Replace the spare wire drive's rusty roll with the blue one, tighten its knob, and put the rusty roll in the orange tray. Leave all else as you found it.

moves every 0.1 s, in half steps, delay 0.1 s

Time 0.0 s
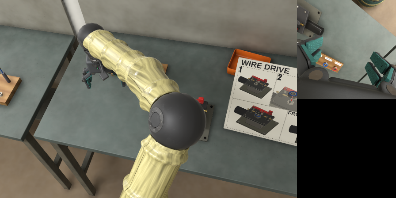C556 R440747434500600500400500500112e501653337

hold
B505500503
B518500509
B533500517
B544501523
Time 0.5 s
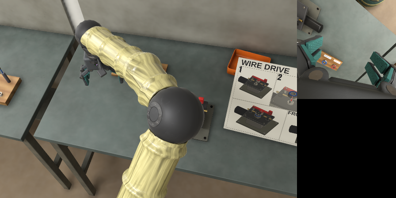C556 R437746439500600501400500498112e500653342

R497504506 B548501526
B544501523
B534501517
R501496493 B519500509
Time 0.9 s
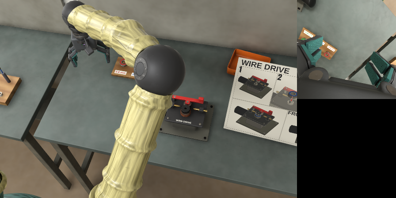C556 R423747463500600500400500491112e493653370

hold
hold
hold
hold
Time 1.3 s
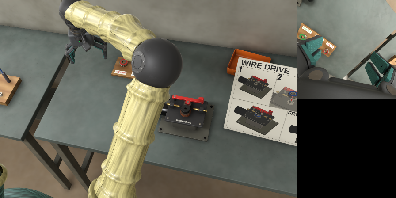C556 R421746465500600500401500490112e491653376

hold
hold
hold
hold
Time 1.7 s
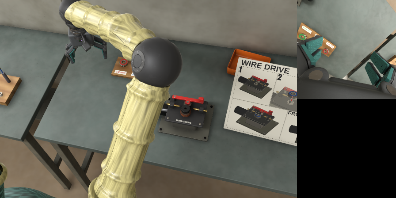C556 R421747465500600500401500490112e491653376

hold
R518504492500520500500
R538510483500542500500
R560516473500554500500
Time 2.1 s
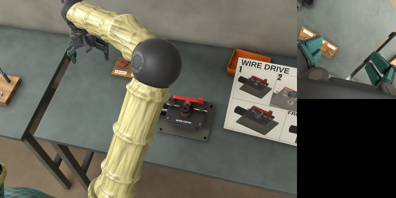C556 R424748464500600500400500501112e491652374

R575520466500560500500e523482448
R580522464500568500500e521480444
R583524465500574500500e508474444
R582524463499580498500e493470446
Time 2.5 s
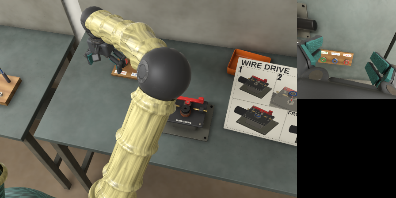C556 R441753457499600500412499548112e495648364

R582522463499584498500e483470448
R583522465499588498500e474468452
R583524465499590498500e466468458
R583524465499592498500e458470464
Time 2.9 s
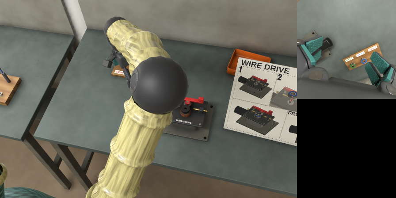C556 R459758449499600500460499592112e493642352

R583522465499592498500e454470470
R582522463499590498500e445472481
R583522465499590498500
R583524465499588498500
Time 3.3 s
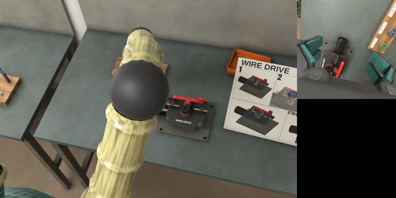C556 R478764441499600500529500596112e484636345

R583524465499586498500e454488505
R583524465499582498500e465492509
R580524464499576498500e464494516
R573522467499570498500e439496536
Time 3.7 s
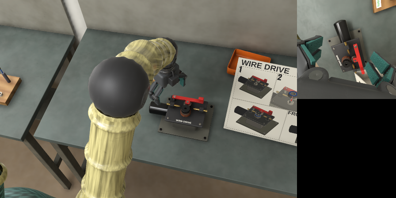C556 R496769433499600500582501558112e475633346

R562518472499562498500e418500552
R544512480499554498500e423504552
R529508487499546498500e433508550
R516504493499526498500e454506534
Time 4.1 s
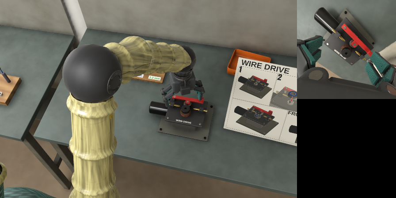C556 R508772428499600500599501515112e461633355

Re480504514
R500500500499500498500
R499500498
R499502498500502500460
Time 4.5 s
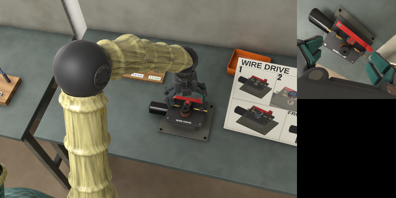C556 R510773428500600500600500507112e455634359

R499506487500516500460
R500512476500532500460e452506526
R498522481500536500460e449512538
R496530491499528498473e464518542
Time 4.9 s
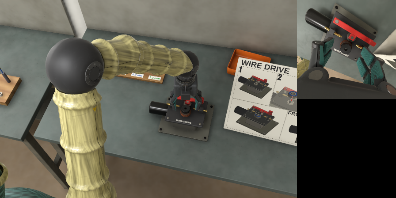C556 R510775424500600500600500491064e450634362

R500528496500516500500e475516538
R502518499e485512524
R500506500e492506512
R499500498e497500503
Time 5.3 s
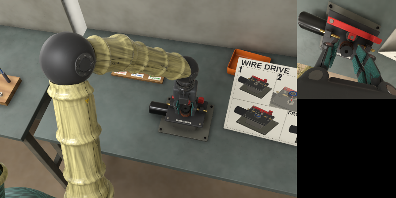C556 R510780424499600500598501481047e445638369

Re498498501
hold
R498500501499500498460
R498500501499500498460
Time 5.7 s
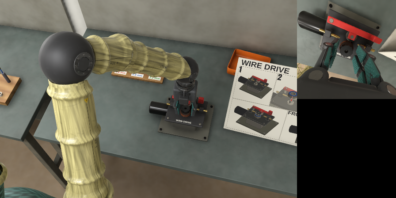C556 R510780424500600500598500481047e444638370

R498498501500500500460
R500500500501500502465
R499500498
R499500498500500500500
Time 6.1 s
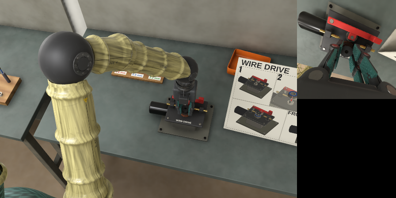C556 R510780424500600500598500481027e444638370

R499500498500492500500
R499500498500456500500e539488474
R499498498500414500500
R499498498500396500500e586482442
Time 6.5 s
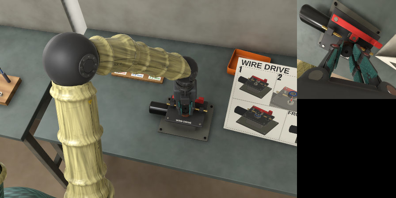C556 R510780424500600500600500504027e447637368

R499498498500392500500
R499498498500392500500
R499498498501392502500e596498441
R499498498499392503500e603504441
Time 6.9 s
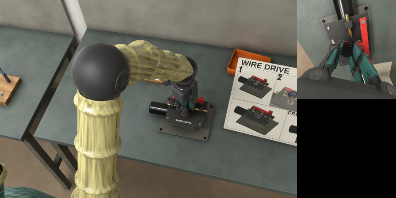C556 R510780424501600500566499575027e465634356

R499498498499394503500
R499498498499396503500e581512455
R499498498498396501500e546508475
R499498498498398501500e516504491
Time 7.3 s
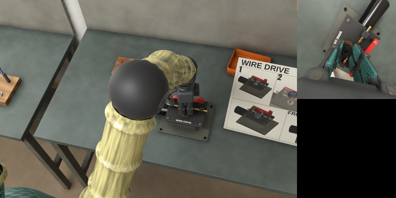C556 R510780424500600500491500600027e483636346

R499498498498398501500e502500499
R499498498497398499500e496500502
R499498498499398498500e496498502
R499498498499398498500e495498502
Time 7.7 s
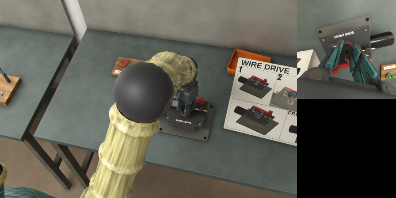C556 R510780424500600501424500565027e486636344

R499498498497398499500e495498502
R499498498497398499500e495498502
R499498498499398498500e493498503
R499498498499398498500e493498503
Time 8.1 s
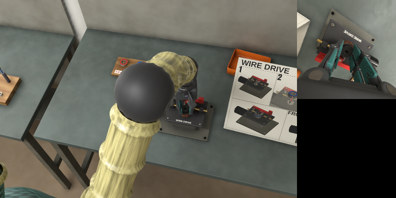C556 R510780424500600500400500493027e486636344

R499498498499398498500e492498501
R499498498499398498500e492498501
R499498498499398498500e493498503
R501498497499398498500e493496503
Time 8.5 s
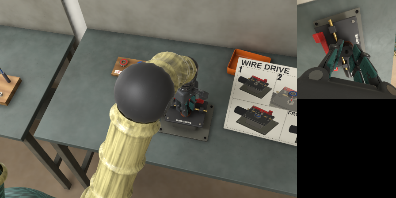C556 R510780424500600500434500425027e486636344

R501498497499398498500e492498501
R499498498499398498500e492498501
R499498498499398498500e494498501
R499498498499408498500e495498502
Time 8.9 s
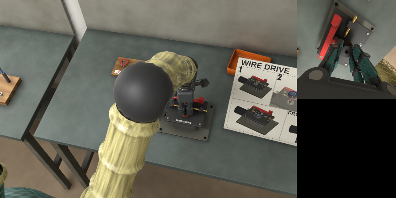C556 R510780424500600500505500400027e486636344

R499498498500446500500e495498502
R499498498500482500500
hold
hold
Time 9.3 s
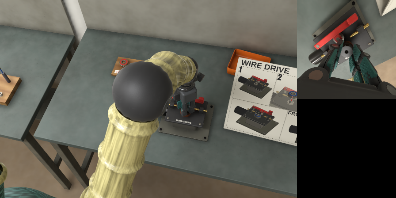C556 R510780424500600500539500408027e485636344

R499498498500500500513
hold
hold
R500498500
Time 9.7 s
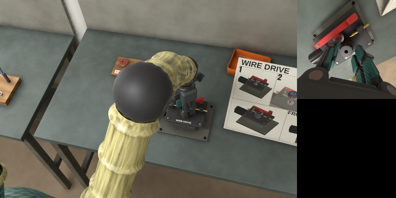C556 R510780424500600500539500408040e486636344

R500498500499512498500
R500500500500550500500
R498500501500588500500
R498498501500604500500e409490552
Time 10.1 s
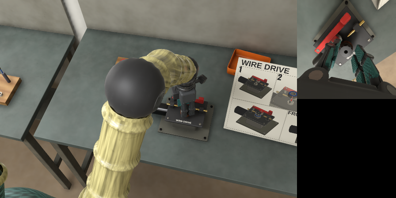C556 R510780424500600500514500401040e482635346

R497498499500606500500
R499500498500606500500
R500500500500606500500e411508556
R500500500500606500500
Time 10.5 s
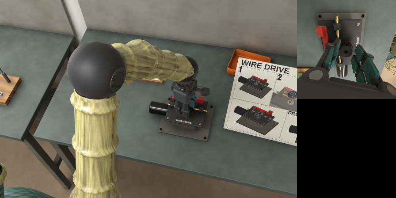C556 R510780423499600500437500422040e463634358

R498500501499606498500
R499500498499606498500e411524560
R500500500500604500500
R498500501500604500500e417536559
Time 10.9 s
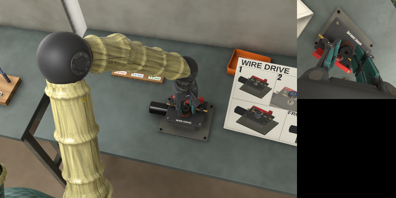C556 R510780423500600500400500493040e443638370

R499500498500606500500
R497500499499606498500e419548559
R500500500499606498500e423554559
R500500500502606499500e430556558
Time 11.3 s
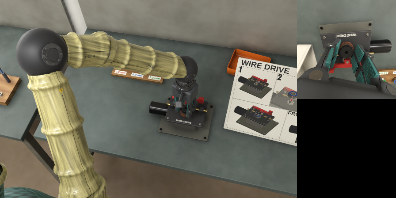C556 R510780424500600500426500567040e425647383

R500502500502606499500
R499502498500604500500e444560552
R499500498500604500500
R500500500500606500500e452562544
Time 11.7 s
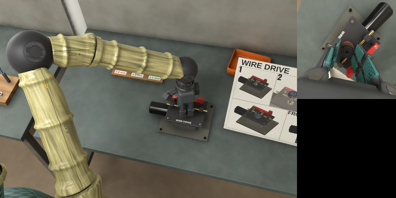C556 R510780423500600500498500600040e411660395

R499500498500606500500
R500502500500606500500e461562540
R499500498500606500500
R499500498500606500500e470558536
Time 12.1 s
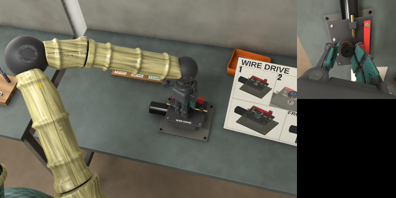C556 R510780424500600500571500570040e402673404

R499500498499608498500
R500502500499606498500e476556529
R500502500500596500500
R500500500500558500500
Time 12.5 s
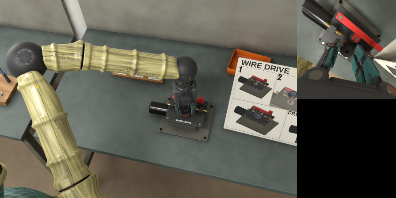C556 R510780424500600500600500497040e396686411

hold
hold
hold
R499500498500500500460
hold
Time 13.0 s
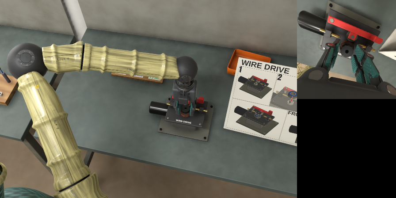C556 R510780424500600500598500481040e395689413

hold
hold
R500500500500488500500e501502502
R500498500500450500500
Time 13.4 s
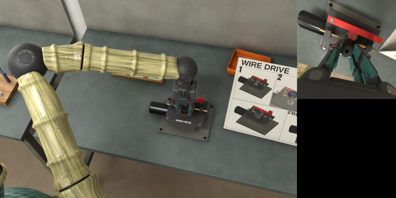C556 R510780423500600500598500480029e395688413

R500498500500412500500e517458479
R500498500501396502500
R498498501501392502500e526444471
R498498501499392503500
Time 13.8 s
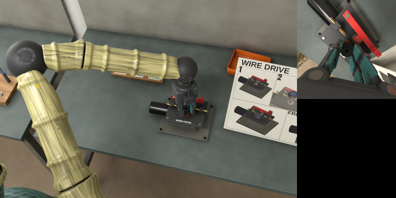C556 R510780423501600500594499535029e398681409

R496498502499392503500e534440463
R496498500499392503500
R496498500499392503500e543436459
R495498498499392503500
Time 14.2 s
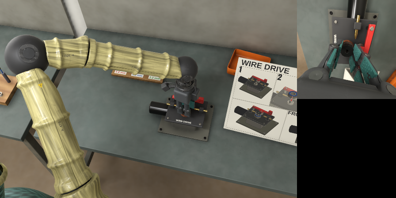C556 R510780424501600500539499592029e404669401

R495498498497392503500e554438454
R494498496497392503500e557442452
R494498496497392503500
R494498496497392503500e569442445
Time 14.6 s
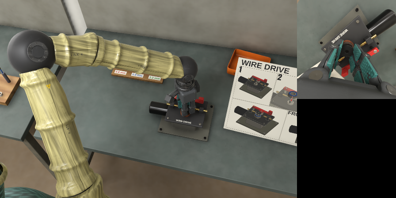C556 R510780424502600501459500591029e415656392

R493498494497392503500
R495496494499392503500e577450441
R495496494499392503500
R497496493499392503500
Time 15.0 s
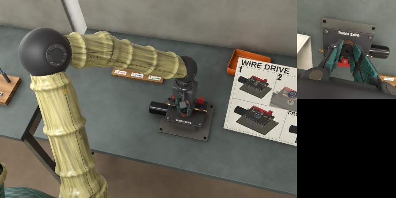C556 R510780424501600501406501533028e430644380

R498496495497392503500
R499496494498392501500e584474442
R499496494498392501500
R499496494498392501500
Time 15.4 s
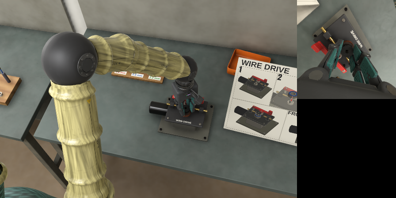C556 R510780424501600500411501453028e448637367

R502496495499392503500e592488441
R502496495499392503500
R502496495498394501500
R503496497500392500500
